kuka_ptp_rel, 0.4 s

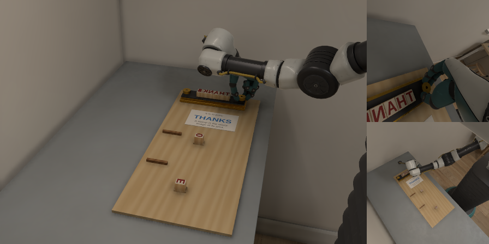R joints 40 24 44 -13 -107 120, 428 -546 45, 0 0 -100, -78 -63 0, 18, tips 13 30 124, 24 63 125, 6 63 125, -10 41 58, -21 40 52. Torso joints 398. Base. Camera 335 596 654, 20 -82 -53, -97 -25 1

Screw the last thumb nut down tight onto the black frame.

PTP_REL {A1 3.98, A2 -0.11, A3 -6.75, A4 0.60, A5 0.22, A6 5.16}
GRIP(3.3)
SET_ring({ring_x 0.1, ring_y 0.8, ring_z -1.4})
SET_little({little_x -0.2, little_y 0.5, little_z -1.0})
